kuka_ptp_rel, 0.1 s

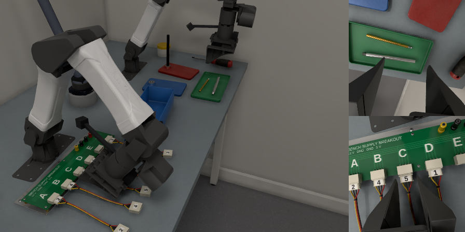R joints -11 27 112 78 94 -6, 220 -347 28, -60 4 -80, 7 100 0, 35. L joints 1 28 72 83 92 2, 398 297 114, -5 4 -100, 0 100 4, 75. Camera 587 -824 579, -23 80 -55, 96 30 2

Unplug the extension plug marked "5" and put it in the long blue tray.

R: PTP_REL {A1 0.00, A2 -3.08, A3 1.92, A4 -2.28, A5 -0.11, A6 -0.41}
